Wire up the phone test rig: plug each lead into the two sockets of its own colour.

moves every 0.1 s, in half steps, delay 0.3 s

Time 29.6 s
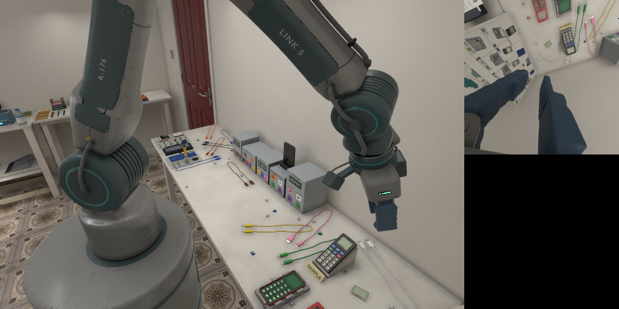C528 R570589353535592516515478596026e475468356

R450502610504530513500
R454500611506530511500
R456500613510530509500
R461502614512530508500
R463502616513530506500
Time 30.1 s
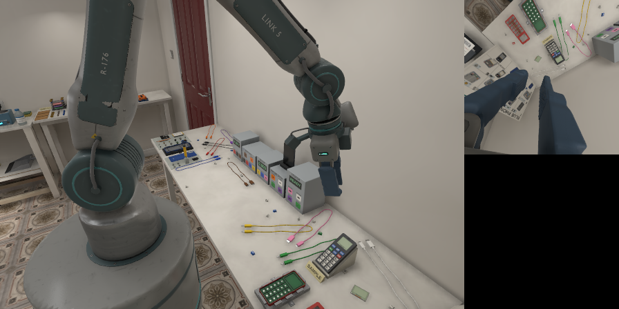C528 R558590380526596507541483589026e469466366

R469502617513528504500
R473502618514528502500
R480502619514528502500
R484502620516526499500
R488504620516526497500
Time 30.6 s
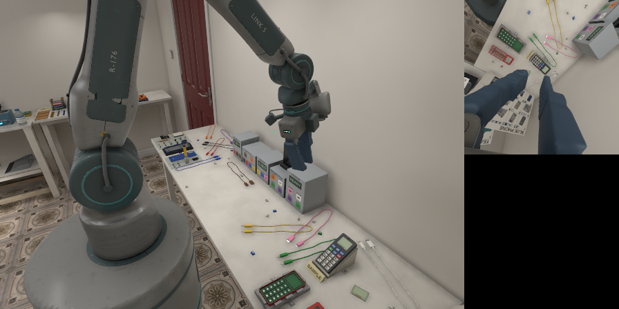C528 R549591409523597508563479575026e467466375

R488506618513524496500
R486508618513524496500
R481510617513522496500
R477510614511520494500
R472512610511518494500
